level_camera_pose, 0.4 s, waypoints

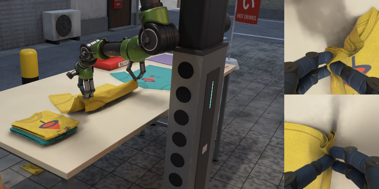R -13 514 1619, -3 100 -4, 94 1 -35, 0, tips 0 -5 142, 12 6 144, -12 6 144. L -224 513 1323, 3 100 4, -64 -2 77, 0, tips 0 6 143, 12 -7 145, -12 -7 145. Base. Camera 603, 1 35 94, 100 -4 0
R497629655497600496594501465000t500500500i500500500m500500500 L444628581503600504436498577000t500500500i500500500m500500500 B500500500

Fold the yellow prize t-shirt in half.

R496628655t500513493i500490495m500490495 Lt500485493i500513494m500513494
